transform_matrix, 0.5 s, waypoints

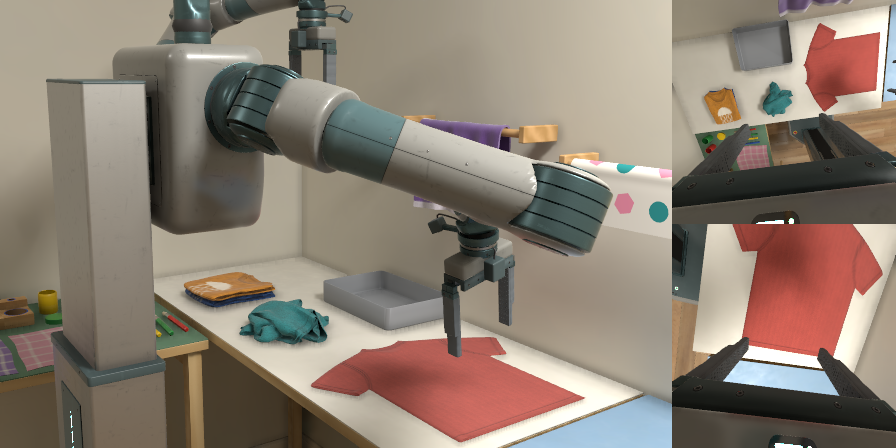R 471 -282 170, 20 11 -97, 97 9 21, 128. L 451 263 557, 0 0 -100, 0 -100 0, 128. Base. Camera -459 -1207 631, 54 82 -20, 83 -55 1
right matrix: -0.109 0.974 0.197 0.471 0.990 0.089 0.109 -0.282 0.089 0.207 -0.974 0.170; gripper: 0.128
left matrix: 1.000 0.000 -0.003 0.451 0.000 -1.000 -0.002 0.263 -0.003 0.002 -1.000 0.557; gripper: 0.128
base: 0.000 0.000 0.000

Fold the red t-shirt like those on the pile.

right matrix: 0.004 1.000 0.002 0.406 1.000 -0.004 0.002 -0.315 0.002 0.002 -1.000 0.151
left matrix: 1.000 0.000 -0.002 0.451 0.000 -1.000 -0.003 0.263 -0.002 0.003 -1.000 0.557
